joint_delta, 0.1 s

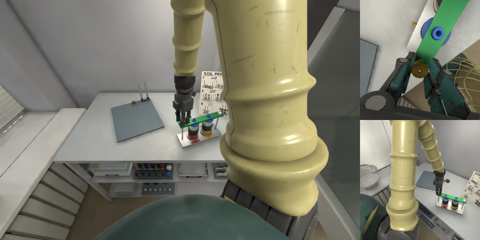R joints 154 4 -22 134 20 -22 57, 502 -383 188, 1 2 -100, -99 12 0, 27. Torso joints 704. Head -39 45. Camera 113 -51 705, 55 -44 -71, -63 -78 0

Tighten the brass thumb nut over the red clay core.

R482455475500617481661474 E501500
